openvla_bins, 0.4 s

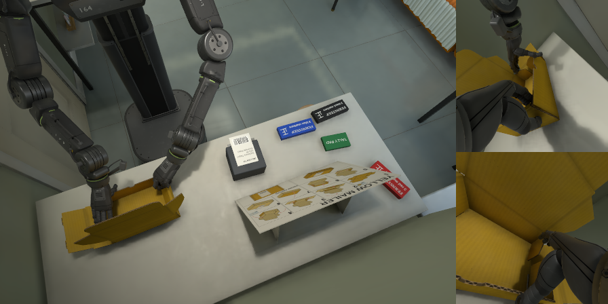R -380 186 926, 0 46 89, 9 88 -46, 81, tips 12 -31 89, 18 110 90, 3 111 90, -11 111 88, -26 105 70. L -218 106 967, -3 61 79, 75 -51 43, 19, tips 12 -26 103, 20 -56 105, 5 -60 105, -8 -34 53, -18 -33 48. Base. Camera 1740, 0 -39 -92

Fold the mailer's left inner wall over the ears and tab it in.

128 128 128 128 128 128 255 129 128 129 128 128 128 128 128 128 128 128 128 128 128 128 128 128 128 126 125 130 5 128 123 127 128 131 128 128 130 127 128 127 127 128 128 128 128 128 128
